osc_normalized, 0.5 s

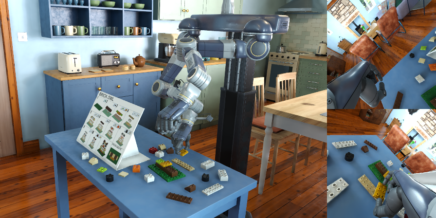R 338 51 53, -1 0 -100, 97 25 -1, 26, tips 17 19 107, 16 76 108, 6 44 66, -10 40 58, -21 40 53. L 562 200 241, 0 0 -100, -99 17 0, 0, tips 17 -38 106, 18 -57 108, 6 -43 74, -10 -41 66, -21 -39 59. Base. Camera 1239 975 641, -62 -73 -28, -77 64 3

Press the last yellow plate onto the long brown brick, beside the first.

[0.527, 0.201, -0.005, -0.007, -0.001, -0.409, 0.78, 0.000, 0.000, 0.000, 0.000, 0.000, 0.000, 0.000, 0.007, -0.010, 0.000, 0.000, 0.000, -0.002, 0.006, -0.005, 0.001, 0.003, -0.001, 0.000, 0.000, 0.000, 1.00, 0.000, 0.000, 0.000, 0.000, 0.000, 0.000, 0.000, 0.000, 0.000, 0.000, 0.000, 0.000, 0.000, 0.000, 0.000, 0.000, 0.000, 0.000]
